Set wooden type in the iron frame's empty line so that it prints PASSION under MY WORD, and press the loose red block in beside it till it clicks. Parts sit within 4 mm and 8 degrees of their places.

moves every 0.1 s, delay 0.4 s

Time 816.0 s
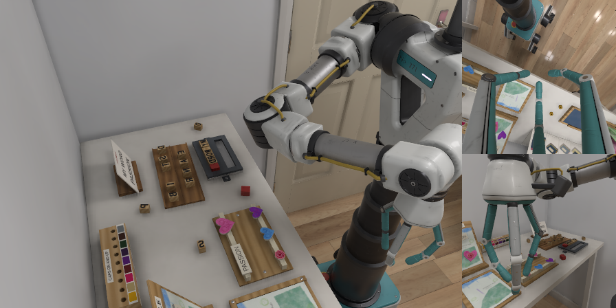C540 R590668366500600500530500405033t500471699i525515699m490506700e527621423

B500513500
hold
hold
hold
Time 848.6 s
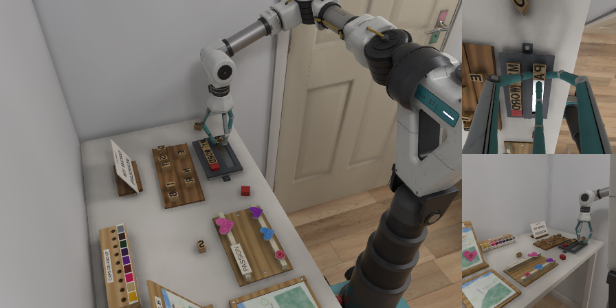C540 R494708513499600500599501487023t500479700i518512700m491506700e568604555

Rt500486499i513508500
Rt500487499i515510500
Rt500496499i504504500
Rt500503500i496498500
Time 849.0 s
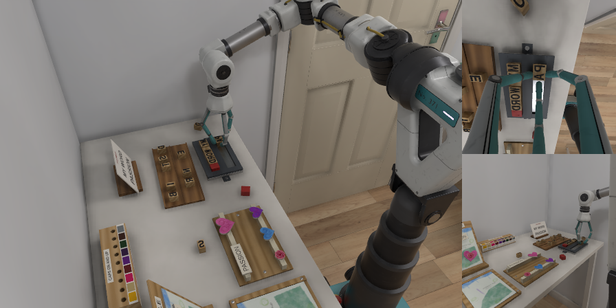C540 R494708513500600500599500487023t500479701i519510700m491506700e567604554

Rt500506500i493496500
hold
Rt500503500
Ri499499500
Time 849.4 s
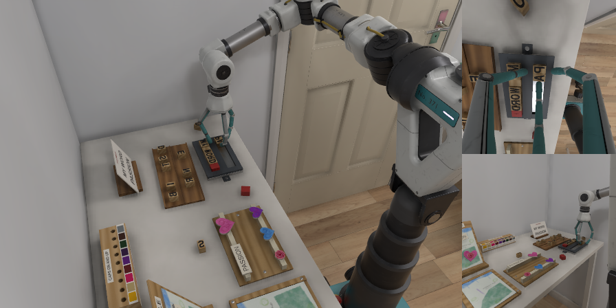C540 R494708513500600500599500487043t500464700i533519700m491506700e567604554

hold
hold
R501491499
R501484498500499500500
R500481492500497500500
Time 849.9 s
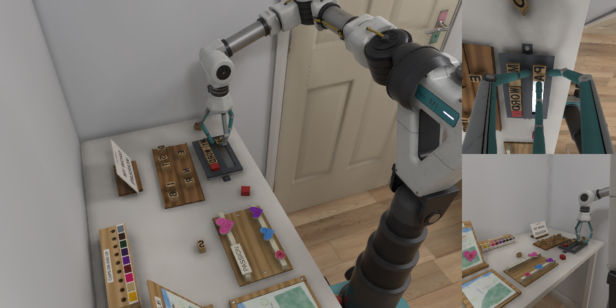C540 R494708513500600500599500487033t500471700i526514700m491506700e567604554

R500484482500493500500
R498489463500485500500
R496494444500477500500
R495497429500471500500
R494498422500469500500e455519477
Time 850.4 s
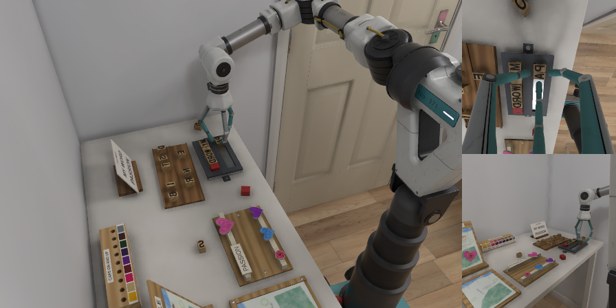C540 R494705513500600500599500488033t500471700i526514700m491506700e568604555

R495498419500467500500e452520472
R494498419500467500500
R495498418500467500500
R495499418500467500500
